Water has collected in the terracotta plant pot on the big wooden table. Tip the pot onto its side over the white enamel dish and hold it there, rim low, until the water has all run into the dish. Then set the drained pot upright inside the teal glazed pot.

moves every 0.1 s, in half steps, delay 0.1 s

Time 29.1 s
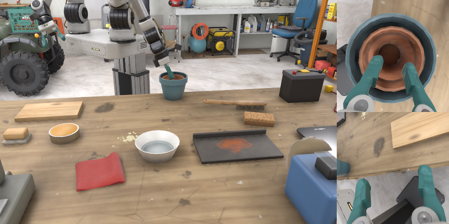C525 R371565562542570442409535477072e370472643 L502600550540591503506500400030e445483554

L504468498
L509440493
L512418491500500500540
L518408490500500500540
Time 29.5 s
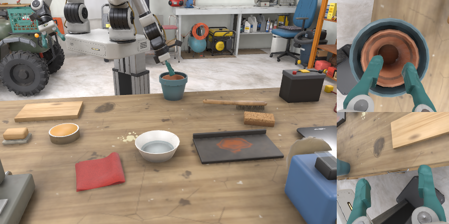C525 R371565562542570442409535477072e370472643 L503594549540591503506500400030e446479563

L521412489501500498540
L517432491501500498540
L511456493500500500523
L505478496
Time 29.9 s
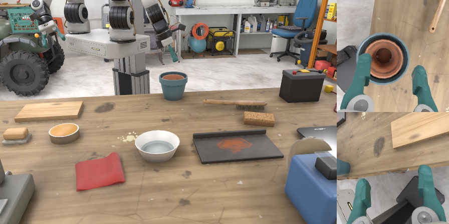C525 R371565563542570442409535477072e370472643 L507577547541591502506500400070e448473584

hold
hold
hold
hold
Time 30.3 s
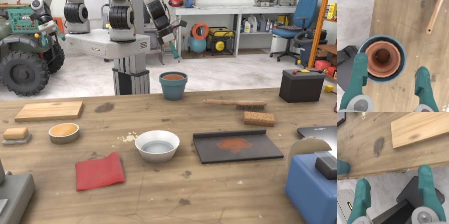C525 R371565562542570442409535477072e370472643 L507575547540591502506500400072e449472587

hold
hold
hold
hold
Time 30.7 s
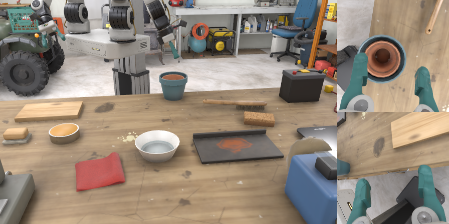C525 R371565563542570442409535477072e370472643 L507575547540591502506500400072e449472587

hold
hold
hold
hold
